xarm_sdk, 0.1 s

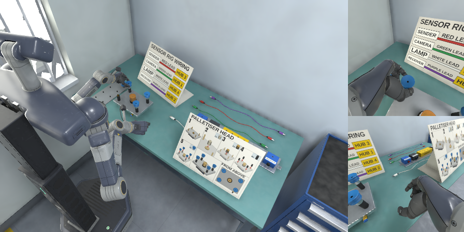R 380 -220 113, 56 33 -76, 48 -88 -3, 32, tips 15 14 124, 16 79 125, 6 43 74, -10 40 66, -21 39 60. L 611 41 138, 35 -50 -79, -82 -57 1, 20, tips 16 -22 124, 16 -69 125, 6 -45 63, -10 -43 56, -22 -42 51. Base. Camera -296 -754 1176, 59 29 -76, 48 -88 4
right.set_servo_cartesian([380.1, -220.5, 113.5, -177.9, -40.1, 27.2])
right.set_gripper_position(282)
right.move_thumb(14.8, 14.4, 124.4)
right.move_index(15.5, 79.2, 125.3)
right.move_middle(6.2, 43.4, 74.4)
right.move_ring(-9.7, 39.9, 66.2)
right.move_little(-21.1, 38.9, 59.6)
left.set_servo_cartesian([611.5, 41.0, 137.6, 179.6, -37.7, -54.7])
left.set_gripper_position(180)
left.move_thumb(16.5, -21.9, 124.1)
left.move_index(15.7, -69.4, 125.2)
left.move_middle(6.3, -45.2, 62.8)
left.move_ring(-10.2, -43.0, 55.9)
left.move_little(-22.0, -41.9, 50.9)
base.move(0.0, 0.0, 0.0)

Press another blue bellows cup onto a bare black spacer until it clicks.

right.set_servo_cartesian([379.7, -220.5, 113.4, -177.9, -40.1, 27.3])
right.set_gripper_position(281)
right.move_thumb(15.4, 13.7, 124.4)
right.move_index(15.5, 79.3, 125.3)
right.move_middle(6.2, 43.3, 74.4)
right.move_ring(-9.8, 39.9, 65.6)
right.move_little(-20.9, 38.8, 59.7)
left.set_servo_cartesian([611.2, 40.6, 139.3, 179.6, -37.8, -54.7])
left.set_gripper_position(49)
left.move_thumb(17.0, -40.8, 120.2)
left.move_index(17.2, -50.5, 120.2)
left.move_middle(6.3, -44.4, 63.3)
left.move_ring(-10.6, -42.5, 55.6)
left.move_little(-21.6, -41.9, 50.8)
base.move(0.0, -0.1, 0.0)
